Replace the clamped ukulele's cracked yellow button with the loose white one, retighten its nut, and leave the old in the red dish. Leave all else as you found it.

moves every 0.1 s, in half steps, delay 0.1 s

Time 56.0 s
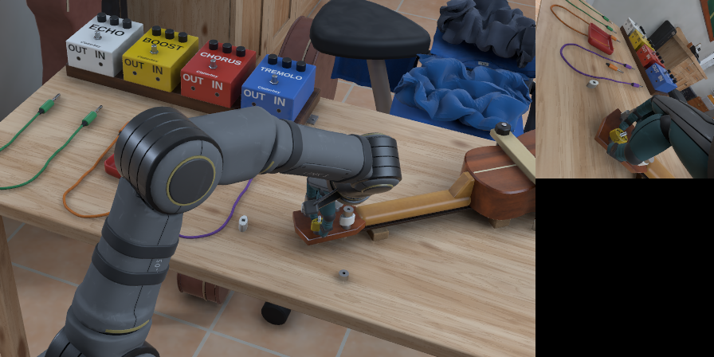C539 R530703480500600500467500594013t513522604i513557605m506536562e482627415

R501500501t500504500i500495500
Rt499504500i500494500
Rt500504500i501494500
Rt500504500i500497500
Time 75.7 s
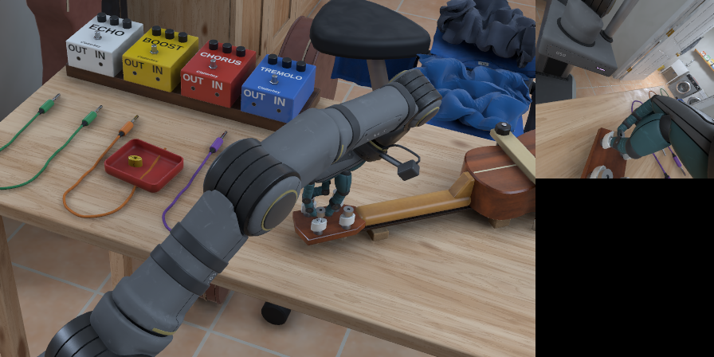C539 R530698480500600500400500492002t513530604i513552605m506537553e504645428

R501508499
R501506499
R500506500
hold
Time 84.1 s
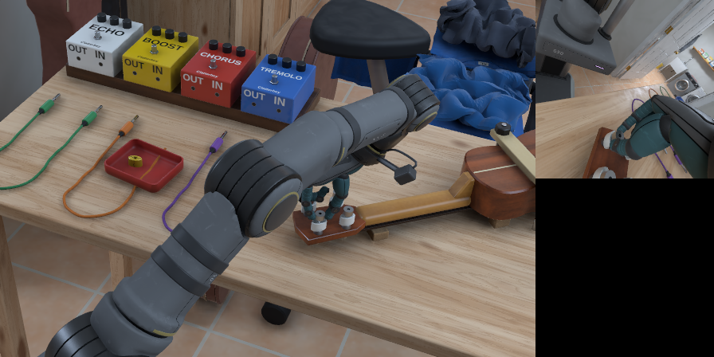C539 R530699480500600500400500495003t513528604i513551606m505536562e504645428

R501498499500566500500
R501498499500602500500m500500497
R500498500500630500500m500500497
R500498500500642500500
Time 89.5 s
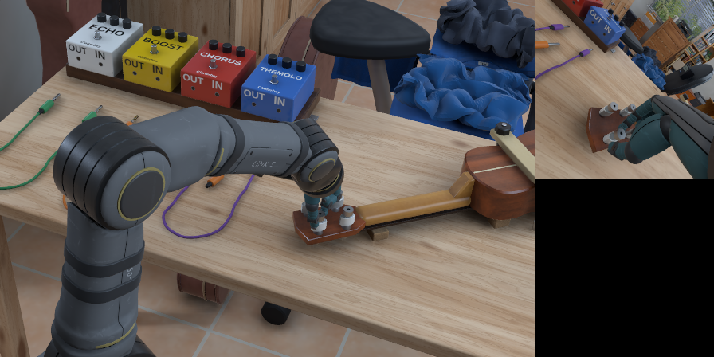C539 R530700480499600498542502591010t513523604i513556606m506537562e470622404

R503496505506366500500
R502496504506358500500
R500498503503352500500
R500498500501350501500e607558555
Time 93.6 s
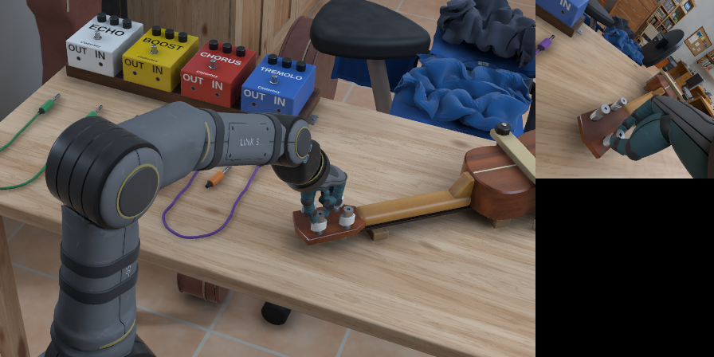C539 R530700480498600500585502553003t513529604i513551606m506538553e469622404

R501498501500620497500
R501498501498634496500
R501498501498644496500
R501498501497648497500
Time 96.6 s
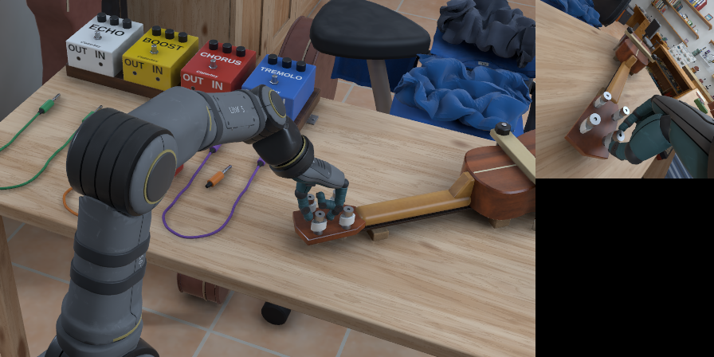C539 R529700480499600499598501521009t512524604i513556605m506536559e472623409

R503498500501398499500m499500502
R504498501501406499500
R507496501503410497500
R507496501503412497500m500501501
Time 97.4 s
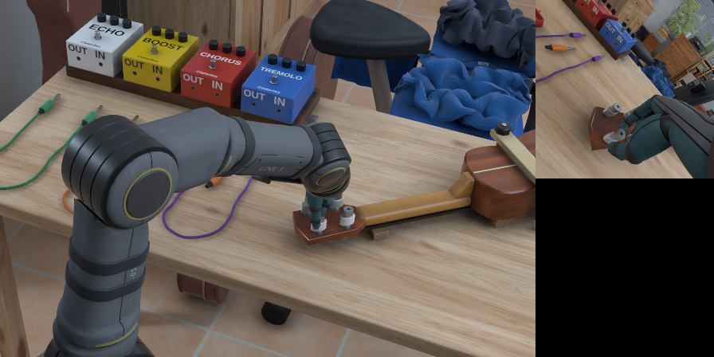C539 R530700480499600498526502597010t512524604i513556605m505536562e472623405

R502496504504356501500
R501498501504352501500e605546550
R501500499503352500500
R501500499501352501500
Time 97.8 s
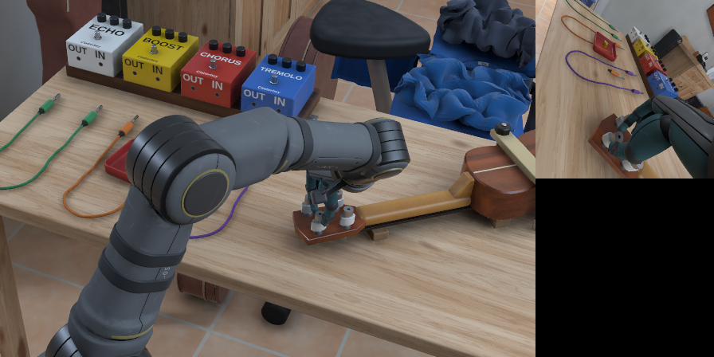C539 R530699481500600499450501586010t512524604i513556605m505537562e486627412

R501500499501352501500
R501500499500352503500
R501500499499368501500
R501498499499408501500
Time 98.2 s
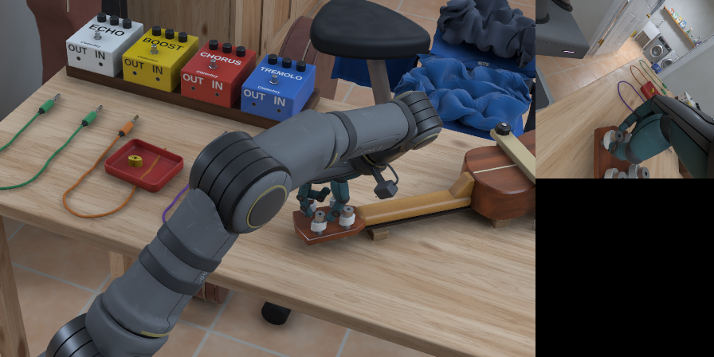C539 R530699481500600500402500522010t512524604i513556605m505537562e500639422

R501498499
hold
hold
hold
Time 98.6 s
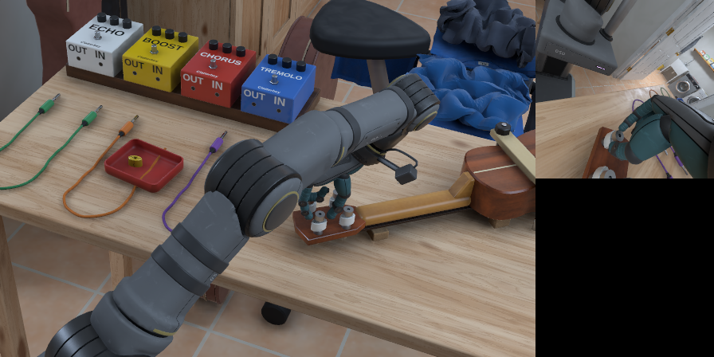C539 R530699480500600500400500492010t512524604i513556605m505537562e504646428

Ri500499500
R500500500500502500500t500503501i500495500
hold
R500500500500504500500t500504500i500495500
Rt500506500i501494500
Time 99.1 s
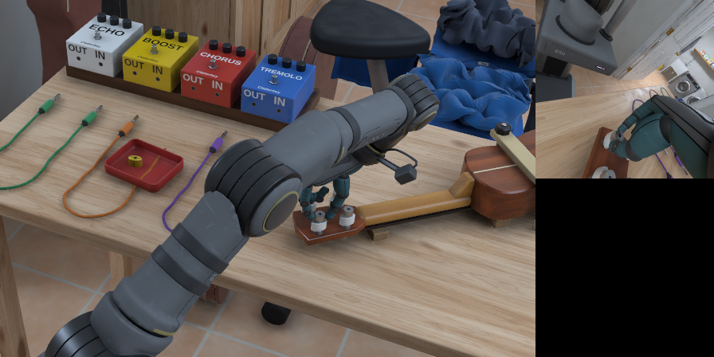C539 R530699481500600500400500492006t513526605i513552606m505537562e504646428

R501498499500506500500i500499500
R501498499500514500500t501503499i501496499
R501500499500530500500t501507497i501492497m500500498
R500500500500566500500t502511496i502487496m500500497
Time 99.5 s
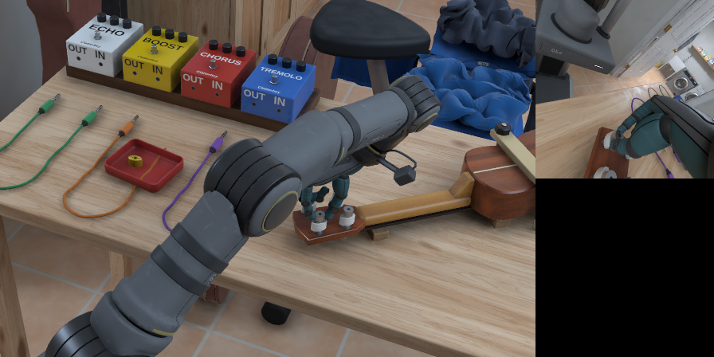C539 R530699480500600500400500497004t512528605i513551606m505537562e504645428

R500500500500602500500i502488496
R500498500500630500500m500500497
R501498499500644500500
R501498499500648500500t501511496m500500497
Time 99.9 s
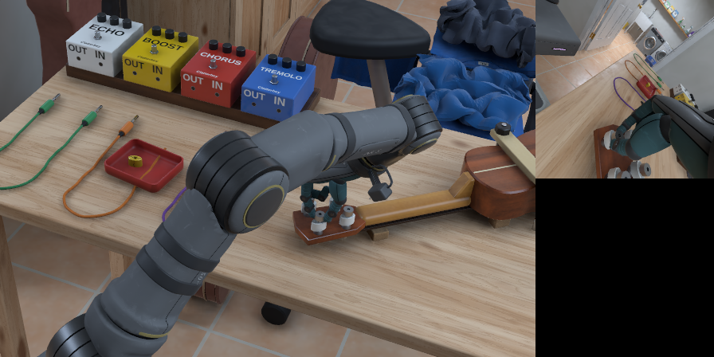C539 R530700481500600500413500549003t513528604i514550605m505537559e500637420

R501498499500648500500
R501498499500648500500
R500500497501646499500t502512496m500500498
R500500497501636499500
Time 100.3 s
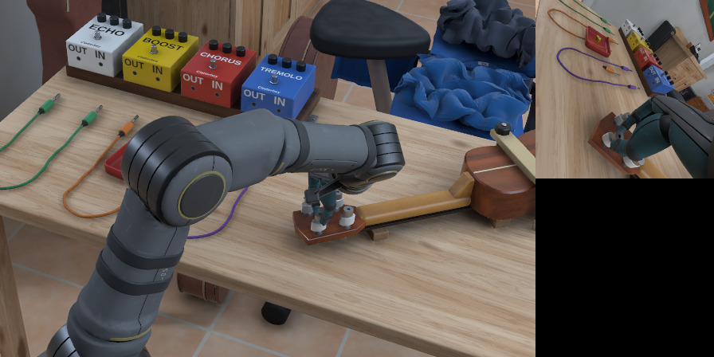C539 R530700481500600499477501597003t512528604i514549605m505537556e485627411

R500500497501622499500
R501498499501610499500t503511497m500500498
R500498500501598499500
R499498501501590499500
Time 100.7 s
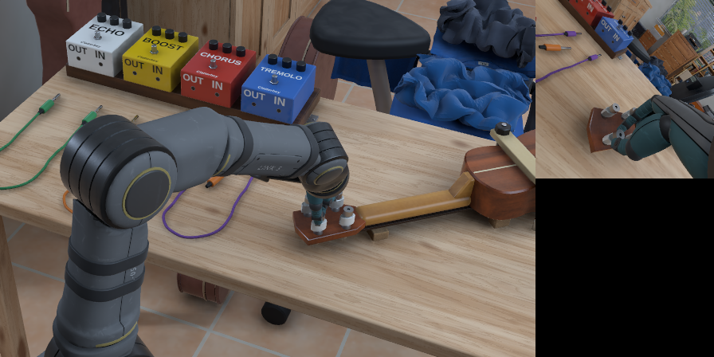C539 R530700480499600499550501587002t513530604i514551606m505537554e470622404

R499498501501586499500
R500500503501590499500
R500500503500598497500t502508498m500501499
R503498503498606496500
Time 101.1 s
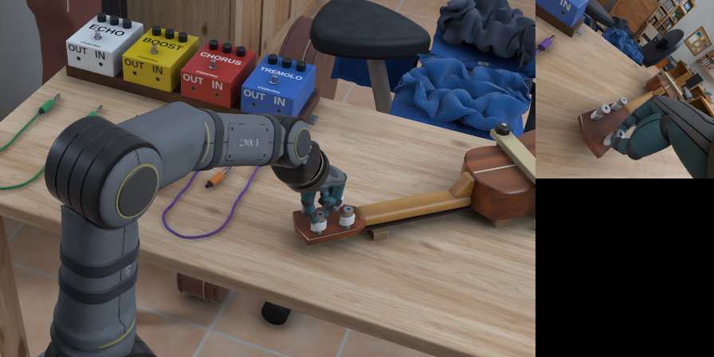C539 R530700480498600500581501558002t512530604i514552606m505537554e468622403

R503498503498620496500
R503498503498634496500
R503498503498644496500
R503498503497648497500
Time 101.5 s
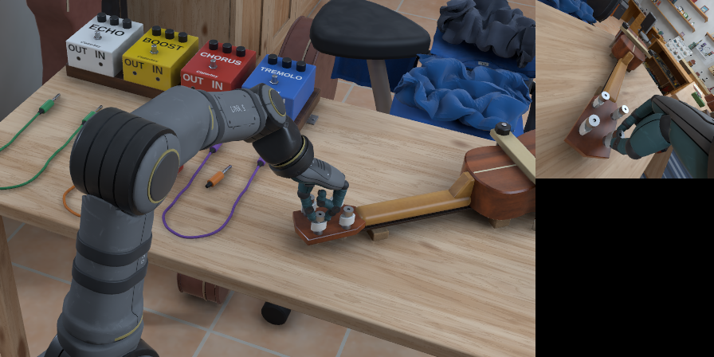C539 R530700480498600501600502496003t513529604i514551606m505538553e473624410

R501498501497650497500
R501500501496650499500t503510497i501488496
R500500500496648499500
R500500500494640500500
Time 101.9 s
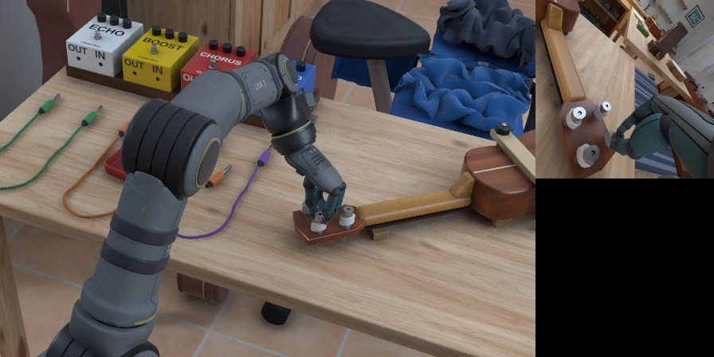C539 R530700480500600502557501418003t513528605i513550606m505538553e484634429

R500500500494602500500
R500500500497558500500
R500498500497524500500
hold
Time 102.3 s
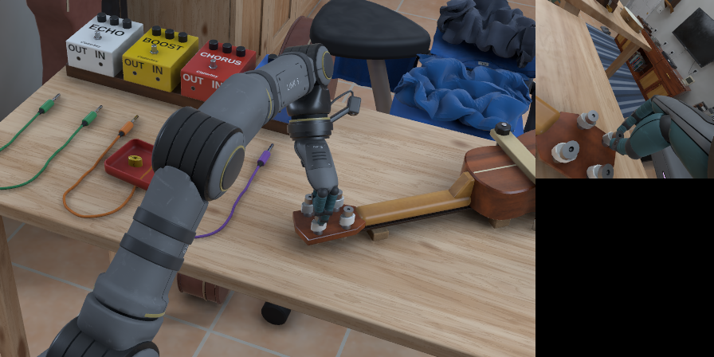C539 R530700480500600500516500401003t514528605i513550606m505538553e489641436

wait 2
Rt501505498i501494498
R503500500500498500500t499500500i500499500
Rt500499500i500501500
R501500501500494500500t500498500i500501500
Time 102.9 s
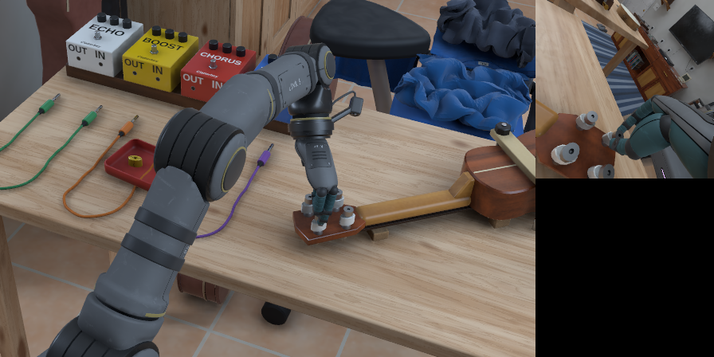C539 R530700480500600499515499401004t514528605i513551606m505538553e489641437

R500500500500482500500t501498500i500502500
R500500500500464500500t501497500i500503500
R501498499501428501500t500497500i499504499
R501498499501394501500i500503500m500500502
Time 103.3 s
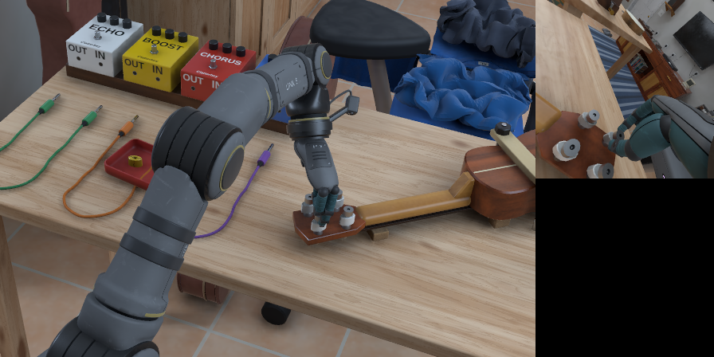C539 R530700481500600499524499403008t514525605i513553606m505538553e488640436

R501498499500368500500i500501500m500499504
R499498499500358500500m500497505
R499498499500354500500t499500500m500500504
R499498499500352500500m500500504
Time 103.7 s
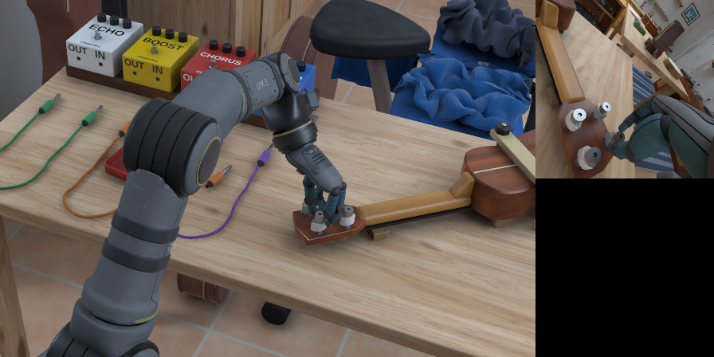C539 R530700481500600500577500436010t514523605i513556606m505536556e481630425

R499500499500352500500m500500504
R499500499501356499500m500500504
R500500500501370499500m500500502
R500498500501388499500m500501501
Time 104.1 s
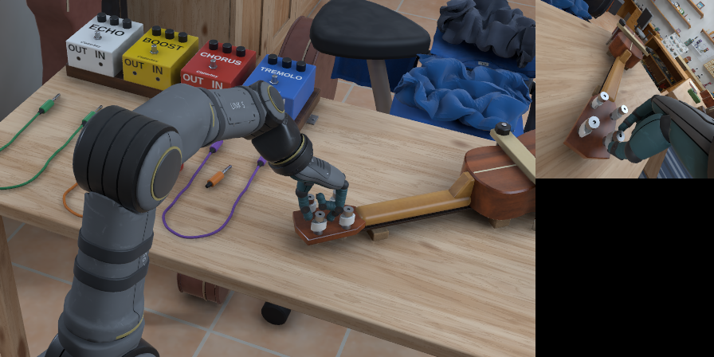C539 R530700480499600499599501512010t513523605i513556606m505536561e472623410

R503498500501400499500
R504498501501408499500m500500501
R506498500503412497500
R506496500503416497500
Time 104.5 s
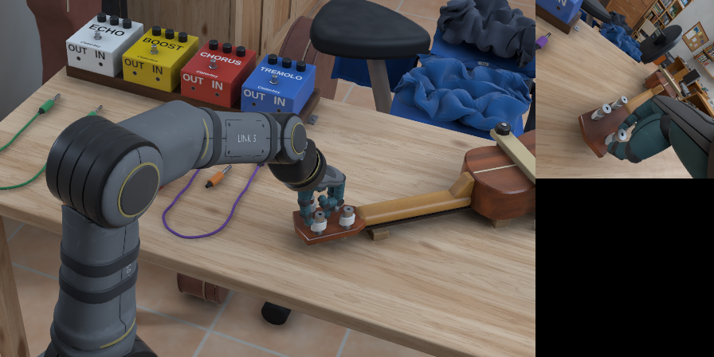C539 R529700480499600499576502565010t513523605i513556606m505537562e469622404

R504498501503412500500
R503496503503396500500
R502496504503380500500
R503496505506366500500
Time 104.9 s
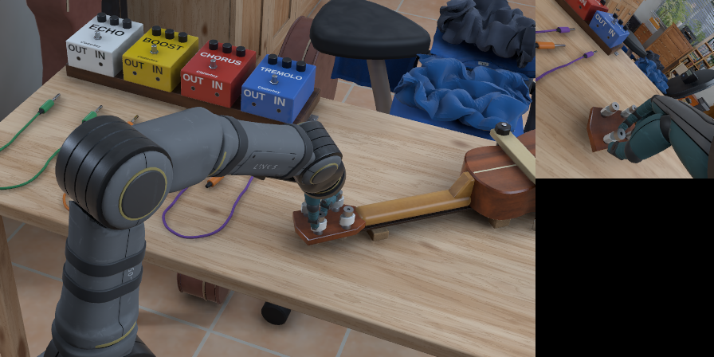C539 R530700480499600498537502593010t513523605i513556606m505536562e472623405

R502496504504358501500
R502498504504352501500e606544549
R500500500503352500500
R501500499501352501500
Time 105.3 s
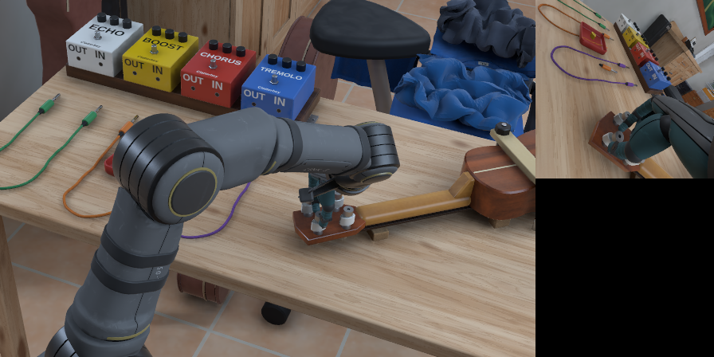C539 R530700481500600499453501588010t513523605i513556606m505536562e489629414

R500500497501352501500
R501500499500352503500
R501500499499360501500
R501500499499400501500
